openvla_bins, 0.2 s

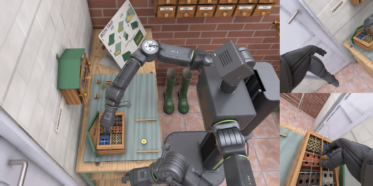R -149 180 1125, -2 58 82, -39 75 -54, 20, tips 13 22 105, 20 54 105, 5 55 106, -8 35 50, -19 35 44. L -3 305 778, 0 56 83, 100 -3 3, 81, tips 13 11 103, 20 -89 104, 6 -90 105, -8 -34 56, -18 -33 50. Base. Camera 1953, 1 -56 -83

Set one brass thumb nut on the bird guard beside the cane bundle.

128 124 123 128 128 128 66 128 129 128 128 128 128 128 128 128 128 127 131 128 128 129 128 127 135 128 130 130 255 128 125 129 128 131 129 128 130 128 128 128 128 128 128 128 128 128 128
